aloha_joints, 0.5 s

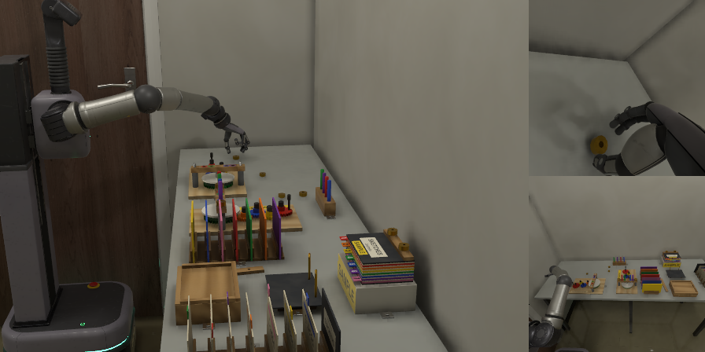R joints 107 5 59 63 92 46 -131, 639 77 36, 0 0 -100, 97 26 0, 39, tips 13 13 104, 20 65 105, 5 65 105, -8 34 55. Torso joints 599. Base. Camera 472 -2193 655, 11 95 -30, 99 -12 -1
[1.872, 0.084, 1.036, 1.094, 1.601, 0.795, -2.292, 0.48, 0.013, 0.013, 0.104, 0.020, 0.065, 0.105, 0.005, 0.065, 0.105, -0.008, 0.034, 0.055, 0.599, 0.000, 0.000, 0.000]

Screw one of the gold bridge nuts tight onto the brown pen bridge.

[1.870, 0.085, 1.032, 1.097, 1.594, 0.787, -2.286, 0.49, 0.013, 0.013, 0.104, 0.020, 0.065, 0.105, 0.005, 0.065, 0.105, -0.008, 0.034, 0.055, 0.599, 0.000, 0.000, 0.000]
